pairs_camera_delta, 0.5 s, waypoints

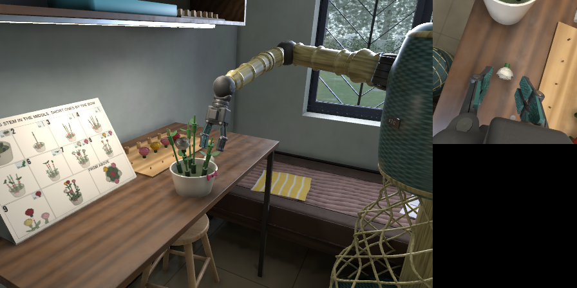R -17 5 1214, -20 98 -4, -89 -17 42, 58. Camera 493, 2 -94 -34

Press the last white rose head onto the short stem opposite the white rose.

position x=-11 y=+47 z=-1 rotation rx=-0.1 ry=+0.5 rz=+0.2
